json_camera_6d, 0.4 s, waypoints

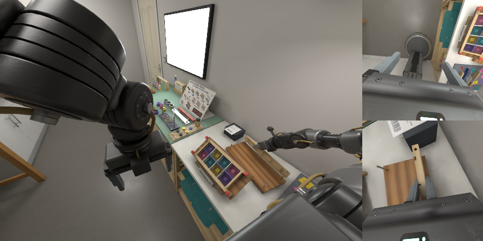R 508 171 814, -20 32 92, 94 -20 28, 16. L -90 141 312, 0 80 60, 91 -24 32, 110. Base. Camera 1585, 0 -80 -60
{"right": {"position": [0.508, 0.171, 0.814], "rotation": [-0.275, -0.925, 0.262, 0.940, -0.201, 0.276], "gripper": 0.016}, "left": {"position": [-0.090, 0.141, 0.312], "rotation": [-0.405, -0.552, 0.729, 0.914, -0.244, 0.323], "gripper": 0.110}, "base": [0.000, 0.000, 0.000]}

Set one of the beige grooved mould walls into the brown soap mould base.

{"right": {"position": [0.508, 0.179, 0.821], "rotation": [-0.283, -0.922, 0.264, 0.938, -0.207, 0.279], "gripper": 0.000}, "left": {"position": [-0.090, 0.141, 0.312], "rotation": [-0.405, -0.552, 0.729, 0.915, -0.244, 0.323], "gripper": 0.110}, "base": [0.000, 0.000, 0.000]}
